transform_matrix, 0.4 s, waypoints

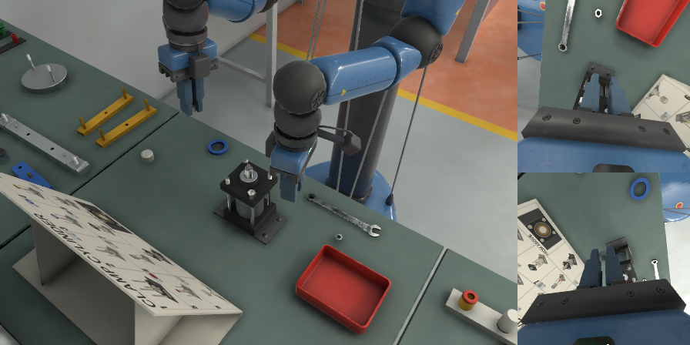R 530 -108 1069, 14 4 -99, -96 25 -13, 12. L 539 131 997, 0 0 -100, 98 22 0, 18. Base. Camera 977 389 1599, -54 -41 -74, -59 80 -1
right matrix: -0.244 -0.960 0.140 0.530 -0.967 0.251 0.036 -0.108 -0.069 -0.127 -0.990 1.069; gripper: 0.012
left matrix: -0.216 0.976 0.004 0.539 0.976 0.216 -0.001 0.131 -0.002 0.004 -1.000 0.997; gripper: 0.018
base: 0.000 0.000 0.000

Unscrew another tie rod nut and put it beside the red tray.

right matrix: -0.751 -0.655 0.087 0.502 -0.657 0.754 0.003 -0.185 -0.067 -0.055 -0.996 1.021; gripper: 0.000
left matrix: 0.411 0.912 0.003 0.569 0.912 -0.411 0.000 0.077 0.001 0.003 -1.000 1.008
